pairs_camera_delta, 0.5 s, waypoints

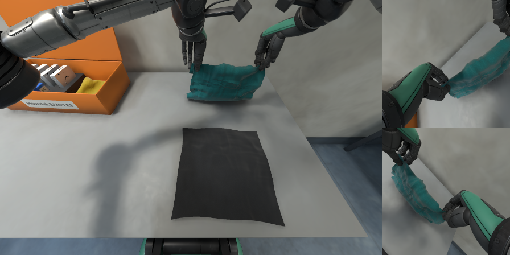R 222 -193 405, 1 61 79, -24 -77 59, 0, tips 15 44 122, 18 58 125, 3 55 124, -13 52 121, -27 53 109. L 21 -201 430, -2 59 80, -17 79 -59, 0, tips 15 -45 121, 19 -58 125, 4 -56 124, -13 -53 122, -27 -55 110. Base. Head 0 38. Camera 369, 0 -60 -80

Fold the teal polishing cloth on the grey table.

R: position x=+1 y=+34 z=+4 rotation rx=-0.2 ry=+0.0 rz=+0.0 thumb thumb_x=+5 thumb_y=+27 thumb_z=-15 index index_x=+1 index_y=-20 index_z=-8 middle middle_x=+1 middle_y=-6 middle_z=-3 ring ring_x=+0 ring_y=+0 ring_z=+0 little little_x=+0 little_y=+0 little_z=+0 | L: position x=+1 y=+36 z=+4 rotation rx=-0.1 ry=+0.0 rz=+0.0 thumb thumb_x=+4 thumb_y=-24 thumb_z=-13 index index_x=+0 index_y=+18 index_z=-7 middle middle_x=+0 middle_y=+7 middle_z=-3 ring ring_x=+0 ring_y=-1 ring_z=-1 little little_x=+0 little_y=+0 little_z=+0 | base forward=+0 left=+0 turn_left=+0.0 | head pan=+0.1 tilt=+0.0
